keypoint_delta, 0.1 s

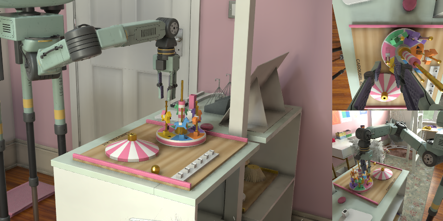R 6 431 1674, 1 100 1, 86 0 -51, 30. Base. Camera 1364, 0 28 96, 100 -1 0

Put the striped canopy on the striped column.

R487484480498500500500500502 B500500500
